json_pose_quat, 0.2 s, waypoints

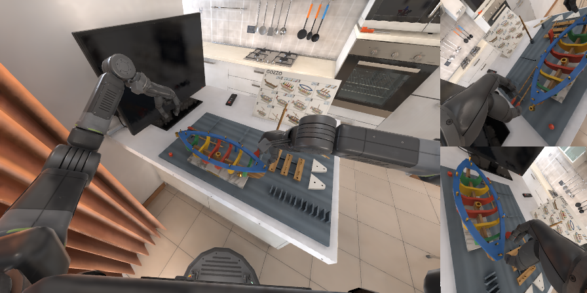R 411 -145 1084, 2 -2 -100, 97 26 1, 33, tips 15 23 125, 24 71 126, 6 71 126, -10 40 66, -22 39 60. L 585 238 1132, 1 -2 -100, -59 80 -2, 25, tips 15 -27 124, 24 -66 125, 6 -67 125, -10 -41 66, -21 -39 60. Base. Head 3 47. Camera 72 5 1489, 68 3 -73, 5 -100 0
{"right": {"position": [0.411, -0.145, 1.084], "rotation": [0.012, 0.608, 0.794, 0.000], "gripper": 0.033, "thumb": [0.015, 0.023, 0.125], "index": [0.024, 0.071, 0.126], "middle": [0.006, 0.071, 0.126], "ring": [-0.010, 0.040, 0.066], "little": [-0.022, 0.039, 0.060]}, "left": {"position": [0.585, 0.238, 1.132], "rotation": [0.003, -0.313, 0.950, -0.011], "gripper": 0.025, "thumb": [0.015, -0.027, 0.124], "index": [0.024, -0.066, 0.125], "middle": [0.006, -0.067, 0.125], "ring": [-0.010, -0.041, 0.066], "little": [-0.021, -0.039, 0.060]}, "base": [0.000, 0.000, 0.000], "head": [0.050, 0.819]}

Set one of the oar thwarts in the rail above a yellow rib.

{"right": {"position": [0.432, -0.203, 1.050], "rotation": [0.008, 0.512, 0.859, 0.004], "ring": [-0.010, 0.040, 0.065], "little": [-0.021, 0.039, 0.060]}, "left": {"position": [0.624, 0.274, 1.139], "rotation": [0.001, -0.311, 0.950, -0.004]}, "head": [0.048, 0.818]}
